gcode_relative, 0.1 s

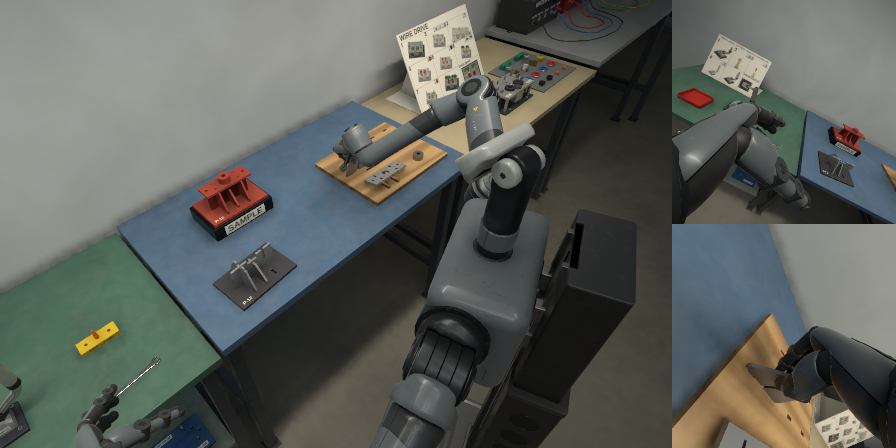R 571 -510 56, -17 -47 -87, 94 -34 0, 0, tips 17 38 123, 24 54 124, 6 54 124, -13 41 63. L 459 483 307, 12 -85 -50, -98 -19 9, 96, tips 17 13 122, 29 -106 123, 6 -107 125, -18 -107 121. Base. Camera 49 585 954, 34 -62 -70, -90 -44 -4

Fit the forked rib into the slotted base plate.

T1 G91 G1 X0.1 Y0.3 Z5.2 A0.0 B0.0 C0.0 S0.4
